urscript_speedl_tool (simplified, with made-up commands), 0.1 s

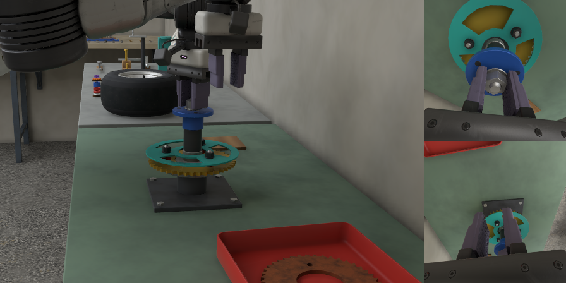R 27 147 907, 0 100 0, -96 0 -30, 23. L -32 222 1098, 0 100 0, -73 0 68, 25. Base. Camera 418, 1 27 96, 100 -3 0

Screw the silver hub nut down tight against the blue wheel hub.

right: speedl(in_tool([0.000, 0.000, 0.000, 0.00, 0.00, 0.00]), a=5)
right: rq_move(194)
left: speedl(in_tool([-0.005, -0.003, 0.002, 0.03, 0.03, 2.08]), a=5)
left: rq_move(214)
set_base([0.000, 0.000, 0.00])
